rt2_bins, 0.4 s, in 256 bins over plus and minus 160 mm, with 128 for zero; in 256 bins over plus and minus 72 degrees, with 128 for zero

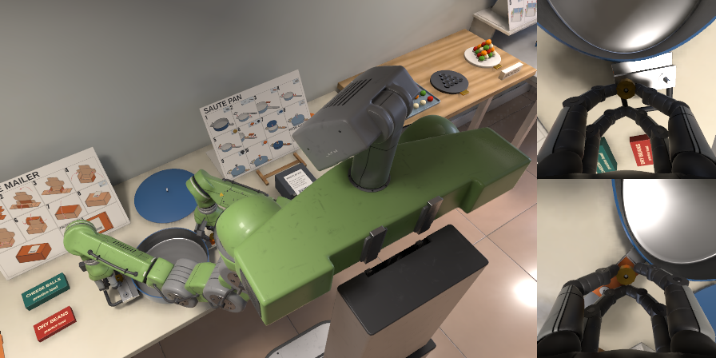R 464 188 885, -1 1 -100, 66 75 0, 19, tips 17 -17 145, 18 18 147, -18 4 146, -18 -6 146. L 470 531 881, 0 0 -100, -99 16 0, 18, tips 20 16 145, 18 -18 145, -18 -5 145, -18 4 145. Base. Camera -282 346 2041, 57 -28 -77, -48 -88 -3

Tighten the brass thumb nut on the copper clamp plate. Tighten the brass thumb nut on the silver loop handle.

0 125 125 128 128 128 103 255 128 128 130 128 128 130 128 126 128 128 129 128 132 126 128 128 128 102 248 127 128 128 130 129 128 128 128 128 128 128 128 128 128 128
